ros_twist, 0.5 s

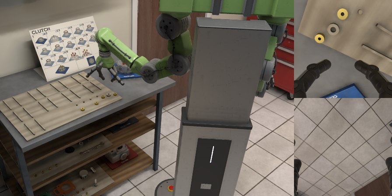R 349 -297 85, 0 0 -100, 0 100 0, 126, tips 18 -74 147, 18 74 147, -18 74 147, -18 -74 147. L 274 523 91, 2 0 -100, 30 96 0, 126, tips 18 102 130, 18 -104 128, -18 -26 147, -18 26 147. Base. Camera -1206 246 976, 83 3 -55, 6 -100 3

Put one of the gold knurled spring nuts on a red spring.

right_twist: {linear: {x: 0.000, y: 0.000, z: 0.000}, angular: {x: 0.00, y: 0.00, z: 0.00}}
right_gripper: {position: 0.126}
right_thumb: {thumb_x: 0.000, thumb_y: 0.000, thumb_z: 0.000}
right_index: {index_x: 0.000, index_y: 0.000, index_z: 0.000}
right_middle: {middle_x: 0.000, middle_y: 0.000, middle_z: 0.000}
right_ring: {ring_x: 0.000, ring_y: 0.000, ring_z: 0.000}
left_twist: {linear: {x: -0.195, y: 0.059, z: -0.035}, angular: {x: 0.00, y: 0.01, z: 0.05}}
left_gripper: {position: 0.126}
left_thumb: {thumb_x: 0.000, thumb_y: 0.000, thumb_z: 0.000}
left_index: {index_x: 0.000, index_y: 0.000, index_z: 0.000}
left_middle: {middle_x: 0.000, middle_y: 0.000, middle_z: 0.000}
left_ring: {ring_x: 0.000, ring_y: 0.000, ring_z: 0.000}
cmd_vel: {linear: {x: 0.000, y: 0.000}, angular: {z: 0.000}}
